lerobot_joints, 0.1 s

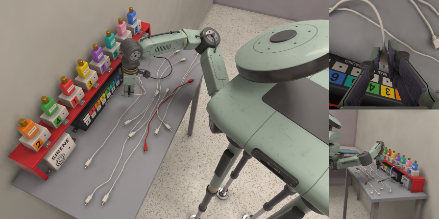R joints 38 109 -69 113 111 -93 29, 625 187 77, 10 12 -99, -78 63 0, 13. Torso joints 600. Base. Camera -11 538 894, 45 -40 -80, -67 -74 0
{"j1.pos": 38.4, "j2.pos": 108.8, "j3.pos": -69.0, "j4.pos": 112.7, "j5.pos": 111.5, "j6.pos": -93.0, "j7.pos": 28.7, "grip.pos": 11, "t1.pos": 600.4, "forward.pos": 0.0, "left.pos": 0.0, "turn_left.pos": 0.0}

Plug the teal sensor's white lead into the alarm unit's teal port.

{"j1.pos": 39.1, "j2.pos": 110.1, "j3.pos": -70.2, "j4.pos": 112.7, "j5.pos": 110.7, "j6.pos": -92.4, "j7.pos": 36.8, "grip.pos": 0, "t1.pos": 600.4, "forward.pos": 0.0, "left.pos": 0.0, "turn_left.pos": 0.0}
